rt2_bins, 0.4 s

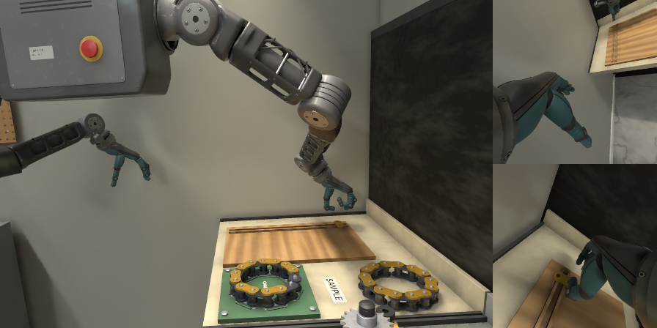R 426 -587 68, -1 -1 -100, 16 -99 1, 18, tips 17 24 107, 17 70 108, 6 44 74, -10 40 66. L 353 121 209, -1 -1 -100, -71 71 0, 96, tips 15 12 123, 21 -106 124, 4 -106 125, -13 -107 122. Base. Camera -713 -439 456, 97 14 -18, 14 -99 -5

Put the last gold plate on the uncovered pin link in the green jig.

0 129 128 113 128 128 128 208 128 128 128 128 128 128 128 128 128 128 128 128 128 128 128 128 128 128 0 128 128 128 128 128 128 128 128 128 128 128 128 128 128 128
